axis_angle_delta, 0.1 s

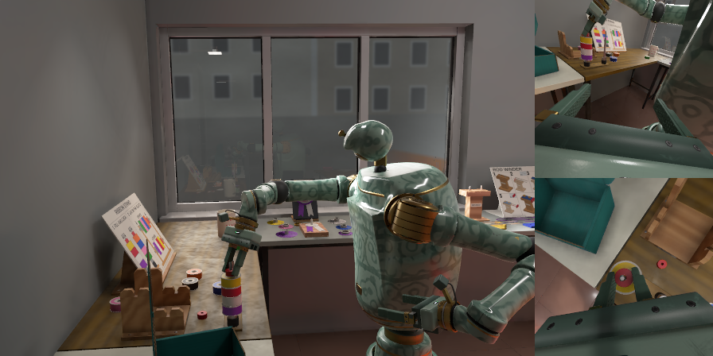R 566 105 990, 35 34 -87, 71 -70 1, 28. L 148 285 943, 62 -77 -15, -78 -63 -4, 110. Base. Camera 543 1239 1419, -8 -99 -14, -100 8 -2

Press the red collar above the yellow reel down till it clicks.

right position: 0.1 0.0 0.0; gripper: 0.0
left position: 0.0 0.0 0.0
base: 0.0 0.0 0.0
